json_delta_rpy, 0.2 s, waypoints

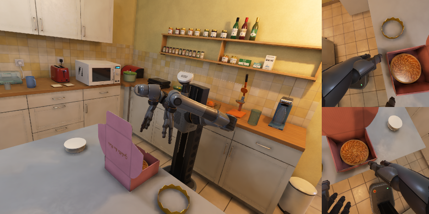R 456 200 208, -41 51 -76, 57 -51 -65, 45, tips 71 87 86, 33 143 96, 6 154 101, -22 144 98. L 483 253 211, 49 -51 -71, 40 -59 70, 43, tips 70 -87 86, 33 -143 96, 6 -151 105, -22 -142 100. Base. Camera 1044 936 677, -60 -73 -34, -80 59 13

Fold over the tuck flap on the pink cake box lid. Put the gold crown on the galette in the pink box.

{"right": {"position": {"x": 0.9, "y": -0.8, "z": -0.2}, "rotation": {"roll": 0.0, "pitch": 0.1, "yaw": 0.0}, "thumb": {"thumb_x": -0.5, "thumb_y": -0.6, "thumb_z": 0.3}, "index": {"index_x": 0.1, "index_y": 0.0, "index_z": 0.0}, "middle": {"middle_x": 0.0, "middle_y": -0.7, "middle_z": 0.7}, "ring": {"ring_x": -0.6, "ring_y": 1.3, "ring_z": -1.7}}, "left": {"position": {"x": 0.2, "y": 0.3, "z": -0.2}, "rotation": {"roll": 0.0, "pitch": 0.1, "yaw": 0.2}, "thumb": {"thumb_x": 0.2, "thumb_y": 0.2, "thumb_z": 0.0}, "index": {"index_x": -0.2, "index_y": 0.0, "index_z": 0.0}, "middle": {"middle_x": 0.0, "middle_y": -2.9, "middle_z": -4.2}, "ring": {"ring_x": -0.4, "ring_y": -2.8, "ring_z": -3.4}}, "base": {"forward": 35.1, "left": 1.8, "turn_left": 6.4}}
